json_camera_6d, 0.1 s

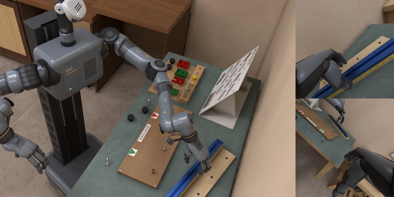R -442 230 1153, -6 71 70, 95 25 -17, 96, tips 17 -13 122, 29 106 123, 6 107 125, -18 107 121. L 201 287 1298, -6 71 71, -77 -48 42, 57, tips 17 -10 124, 27 -84 125, 6 -84 124, -13 -40 67. Camera 1179, 6 -71 -70
{"right": {"position": [-0.442, 0.230, 1.153], "rotation": [0.297, -0.655, 0.695, 0.953, 0.251, -0.171], "gripper": 0.096, "thumb": [0.017, -0.013, 0.122], "index": [0.029, 0.106, 0.123], "middle": [0.006, 0.107, 0.125], "ring": [-0.018, 0.107, 0.121]}, "left": {"position": [0.201, 0.287, 1.298], "rotation": [-0.637, 0.519, -0.570, -0.769, -0.482, 0.420], "gripper": 0.057, "thumb": [0.017, -0.010, 0.124], "index": [0.027, -0.084, 0.125], "middle": [0.006, -0.084, 0.124], "ring": [-0.013, -0.040, 0.067]}}

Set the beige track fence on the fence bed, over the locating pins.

{"right": {"position": [-0.442, 0.230, 1.153], "rotation": [0.297, -0.655, 0.694, 0.953, 0.251, -0.171], "gripper": 0.096, "thumb": [0.017, -0.013, 0.122], "index": [0.029, 0.106, 0.124], "middle": [0.006, 0.107, 0.125], "ring": [-0.018, 0.107, 0.121]}, "left": {"position": [0.202, 0.290, 1.300], "rotation": [-0.642, 0.514, -0.570, -0.765, -0.479, 0.430], "gripper": 0.057, "thumb": [0.017, -0.009, 0.124], "index": [0.027, -0.084, 0.125], "middle": [0.006, -0.084, 0.125], "ring": [-0.013, -0.040, 0.068]}}
